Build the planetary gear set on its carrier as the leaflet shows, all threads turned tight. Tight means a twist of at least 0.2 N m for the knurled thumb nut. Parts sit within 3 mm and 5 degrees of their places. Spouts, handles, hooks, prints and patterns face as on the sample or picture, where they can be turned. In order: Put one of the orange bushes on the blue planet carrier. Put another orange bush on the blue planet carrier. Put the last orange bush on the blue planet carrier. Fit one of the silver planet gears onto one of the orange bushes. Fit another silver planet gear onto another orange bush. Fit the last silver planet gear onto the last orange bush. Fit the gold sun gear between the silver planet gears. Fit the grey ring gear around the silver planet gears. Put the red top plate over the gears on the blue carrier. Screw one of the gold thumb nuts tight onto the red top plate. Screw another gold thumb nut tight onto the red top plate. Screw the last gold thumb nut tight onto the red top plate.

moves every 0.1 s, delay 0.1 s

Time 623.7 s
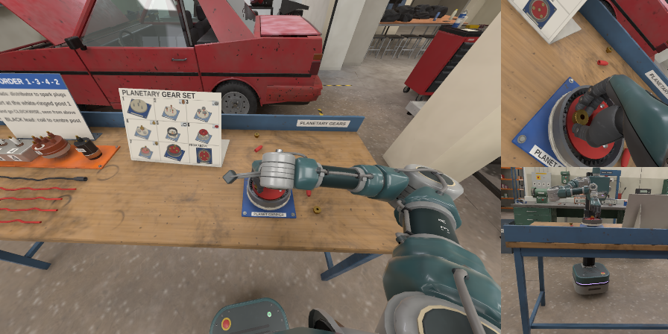C548 R506615333500600500485500599017t515529625i524562626m506561625r490543556l478542551e593577302 E491548

R498497509500500500500t500501500i500501500m500501500
R497496510t500501500i501503501m500503501
R494497509t500504499i501504501m500504501
R490498507t501506498i500504500m500504500
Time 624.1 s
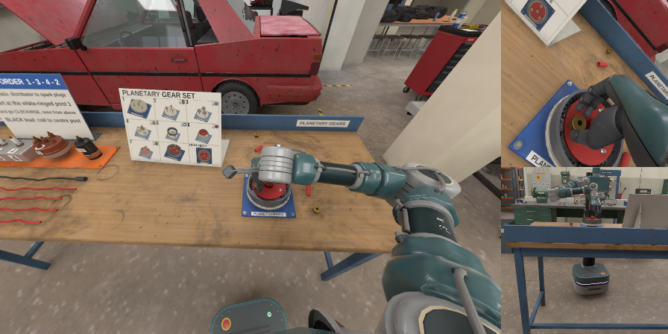C548 R505614336500600500485500599030t514518626i524563626m506562625r490543556l478542551e592577304 E491548

R490498508t502507499i500506500m500505500r500500501l500500501
R492498511t503508498i500508500m500507500r500498504l500499503
R496498513t502512498r500499503l501497504
R501499513t499515498i499502500r500498506l501499504
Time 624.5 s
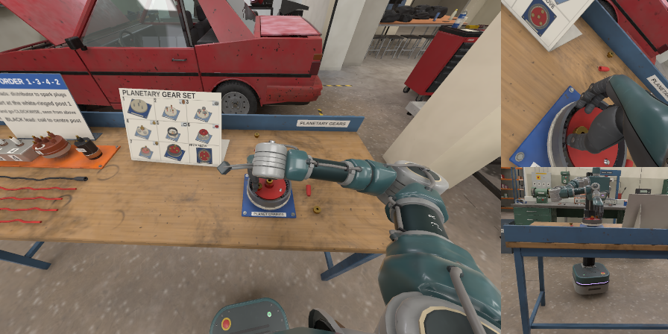C548 R502614339500600500485500599042t517512626i524569626m506568625r490542557l478541552e589577306 E491548

R507499511t496514498r500500504l501500502
R510499507t494509498r500500504l500500502e509494495
R511499501t493504499r500500502l500500502
R510500496t497499500i500500499r500500502
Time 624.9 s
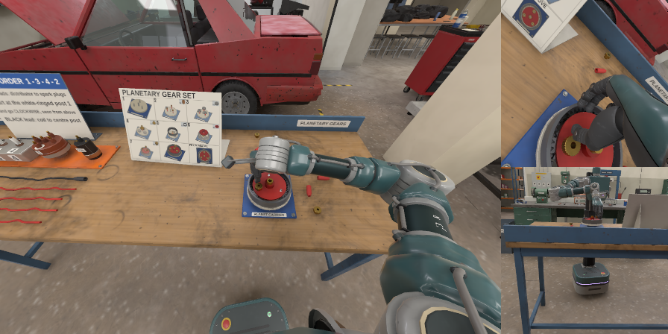C548 R505614343500600500486500599029t516527623i524571626m506571625r490541563l478540556e590576305 E491548

R507500492t500496501r500500502l501500502
R505500490t501495502
R501500487t501493502r500499501
R497500486t501490502l500500501
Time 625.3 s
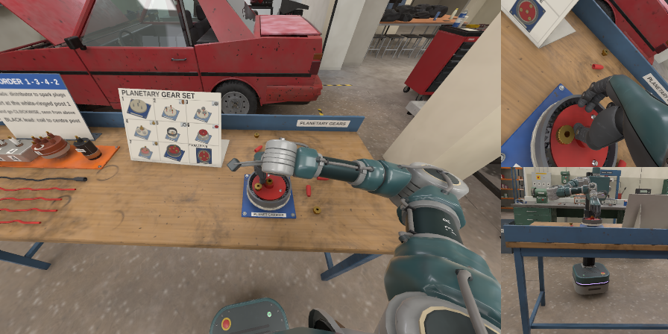C548 R508614341500600501485499599026t514530623i524571625m506571625r490541566l479539559e594575302 E491548

R492501486t502487502
R489501489t504486502
R486500493t509488502
R485500500t511495501
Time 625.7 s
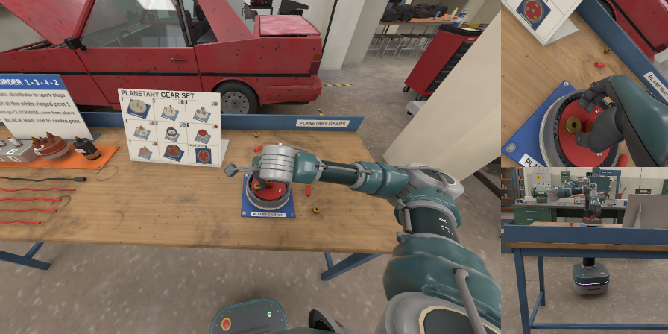C548 R506614337500600500485500599039t509517624i524571625m506571625r490540566l478539559e592576303 E491548

R488500506t510501501
R492500510t505505500
R498499511t501508500
R502499511t498508499
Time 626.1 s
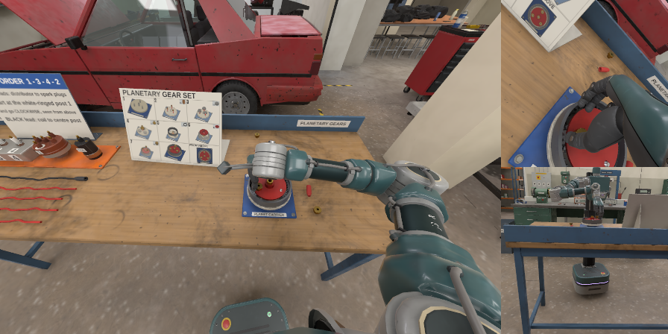C548 R502614339500600500485500599042t521514625i524571625m506571625r490540566l478539559e589577306 E491548

R506499509t496509499
R508500506t494507499
R511500502t492507499
R512500497t491503499
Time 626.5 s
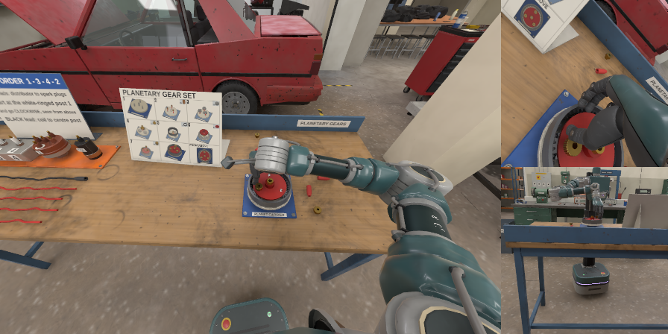C548 R505614343500600500486500599032t522524624i524571625m506571625r490540566l478539559e590577305 E491548

R509500491t492499500
R505500488t494497500e507496495
R500500486t496495501
R497500487t499493501
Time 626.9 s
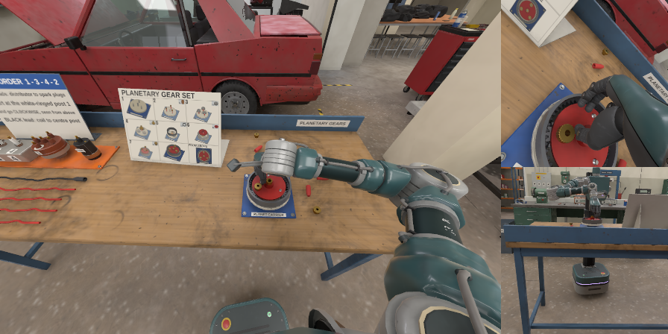C548 R508614340500600500485500599027t511529623i524571625m506571625r490540566l478539559e594575302 E491548

R493500488t502491502
R490500490t504491502
R487501495t507493501
R486500500t510497501
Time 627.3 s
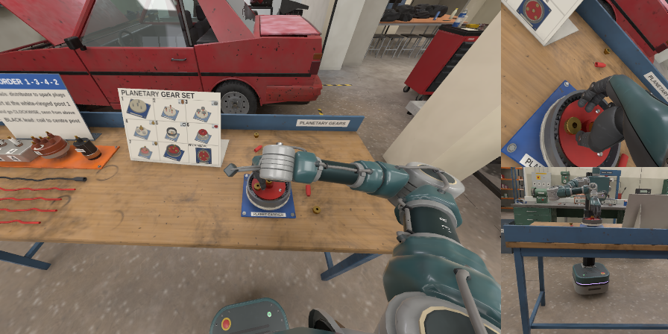C548 R506614337500600500485500599036t506519624i524571625m506571625r490540566l478539559e592576303 E491548

R488500506t512502501
R491499510t511507500
R496499512t508512499
R501499513t503514499
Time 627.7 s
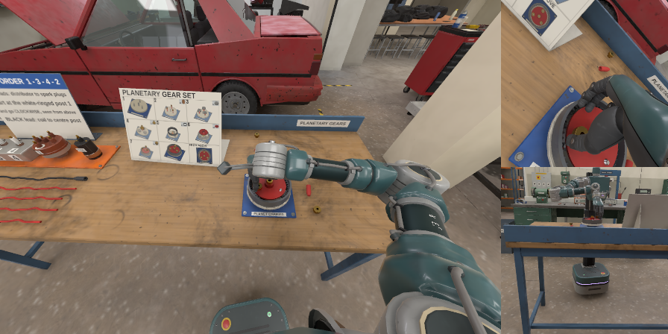C548 R503614339500600500485500599045t517511625i524571625m506571625r490540566l478539559e589577306 E491548

R505499511t498513499
R509500507t496510499
R510500501t494505499
R509500496t495501500
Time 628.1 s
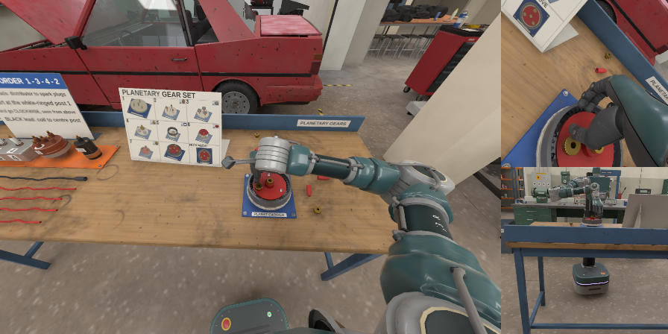C548 R505614343500600500485500599029t520527624i524571625m506571625r490540566l478539559e590576305 E491548

R507499492t495498500
R505500490t496495501
R501500487t497492501
R498500486t499490502
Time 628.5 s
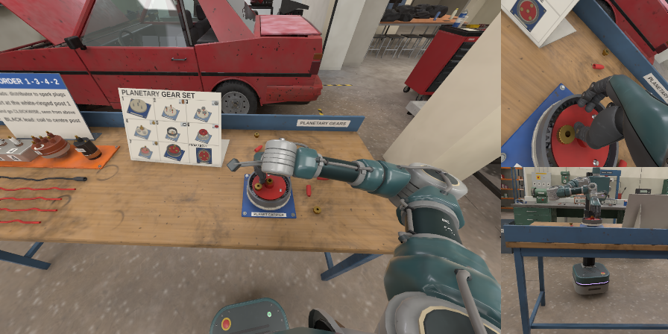C548 R508614340500600500485500599024t514532623i524571625m506571625r490540566l478539559e594576302 E491548

R493501487t501487502
R489501490t504486503
R486500494t507487502e491500507
R485500499t511493501
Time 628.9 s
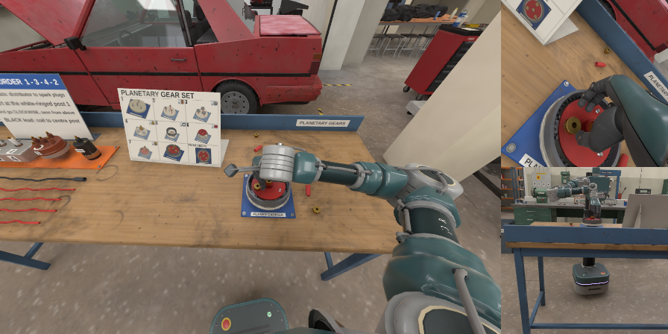C548 R507614337500600500485500599034t507522624i524571625m506571625r490540566l478539559e592576302 E491548

R488500506t511500500
R492499510t508505500
R497499512t503508500
R501499511t499510500
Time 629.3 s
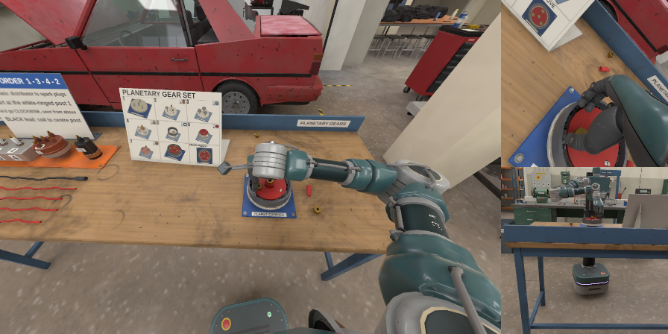C548 R502614339500600500485500599043t521513625i524571625m506571625r490540566l478539559e589577306 E491548

R505499509t496510499
R509500507t495509499
R512500502t493507499
R511500496t491503500
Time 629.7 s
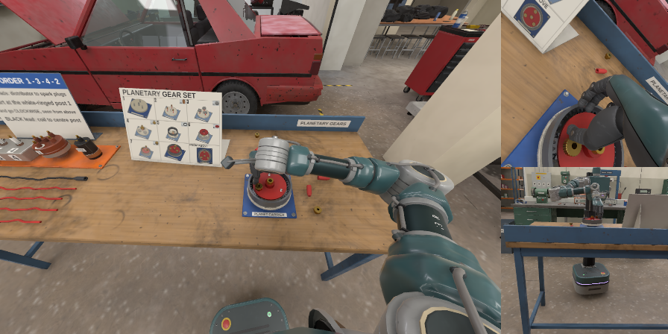C548 R505614343500600500486500599031t521525624i524571625m506571625r490540566l478539559e590576305 E491548

R508500491t492499500
R505500489t494496500
R501500487t497494501
R497500487t499492501
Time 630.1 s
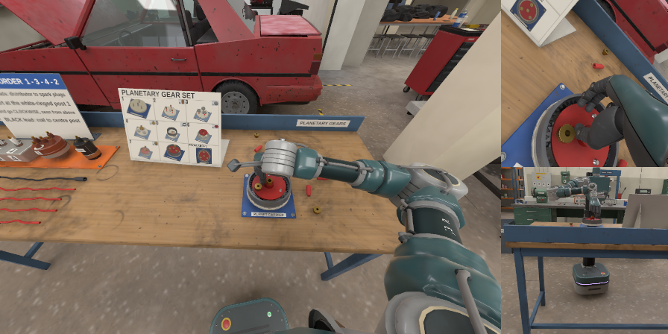C548 R508614340500600500485500599026t512530623i524571625m506571625r490540566l478539559e594576302 E491548

R493501488t502490502
R490501489t504490502
R490501489t508493502
R492501488t510497501
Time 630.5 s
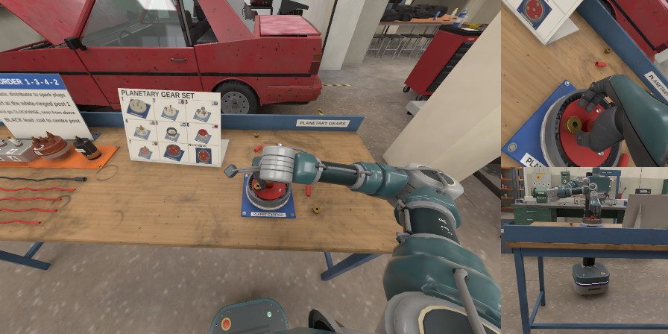C548 R506614336500600500485500599037t507519624i524571625m506571625r490540566l478539559e592576303 E491548

R497501490t509501500
R502500493t502503500
Rt499504500
hold
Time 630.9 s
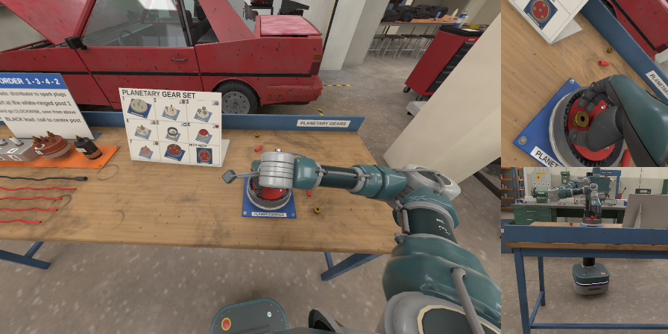C548 R506615333500600500485500599036t517520625i524571625m506571625r490540566l478539559e593577303 E491548

R499500499
hold
R499499500
R499499506
R497498511e499494503
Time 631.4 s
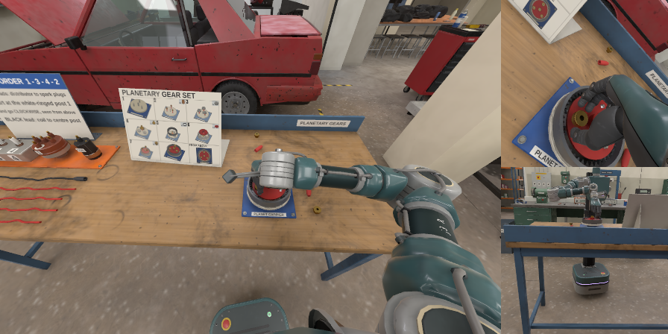C548 R506615333500600500485500599034t516522625i524571625m506571625r490540566l478539559e593577302 E491548

R493498510e495496505
R490499507t500504499
R490499508t500509499
R493499511t501512498
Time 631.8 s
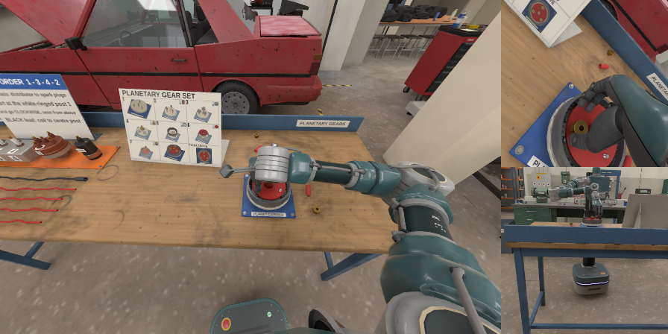C548 R503615337500600500485500599043t514513625i524571625m506571625r490540566l478539559e590577305 E491548

R497499513t501515498
R502499514t498516497
R507499511t495514498
R510499507t493509498
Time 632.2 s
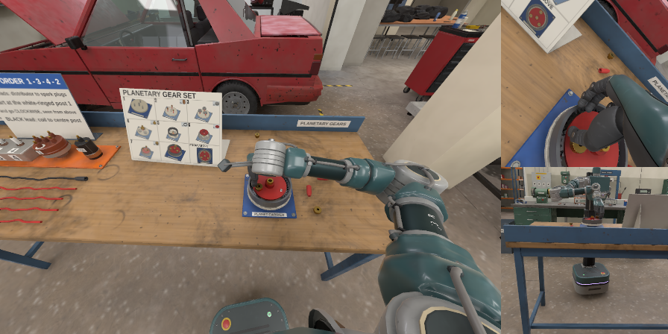C548 R503615342500600500485500599031t519525624i524571625m506571625r490540566l478539559e589577306 E491548

R510499500t496502500
R509499496t500495501
R507500492t501493502
R505500490t501494501
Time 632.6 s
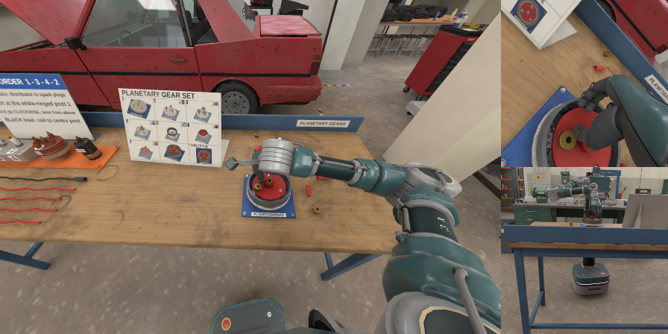C548 R506615343500600500485500599028t514528623i524571625m506571625r490540566l478539559e592576303 E491548

R501500487t501493501
R497500485t501490502
R492500486t503488502
R489501489t505487502
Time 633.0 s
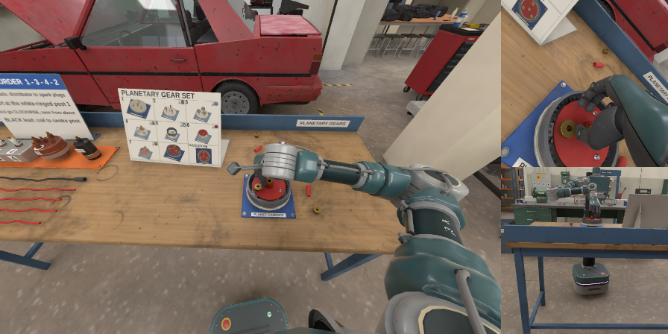C548 R508615339500600500485500599027t511529623i524571625m506571625r490540566l478539559e594576301 E491548

R486501494t509490502
R485500500t511496501
R488500506t509502500
R493500510t505506500
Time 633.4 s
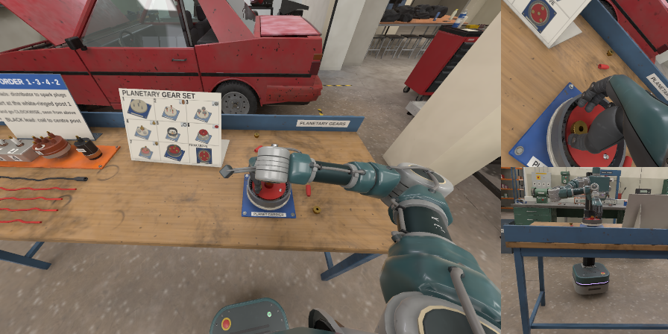C548 R503615337500600500485500599043t517513625i524571625m506571625r490540566l478539559e590578304 E491548

R498499511t501508499
R501499511t498508499
R505499509t496509499e505495498
R509499507t494508499e508493496
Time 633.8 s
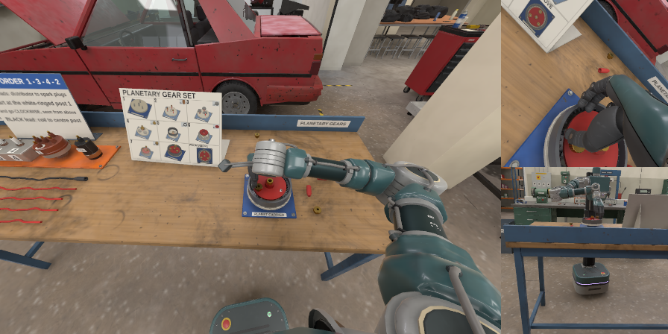C548 R503615342500600500485500599037t523519625i524571625m506571625r490540566l478539559e589578306 E491548

R511500502t493505500
R511500496t492502500
R508500491t494499500
R505500488t495496500
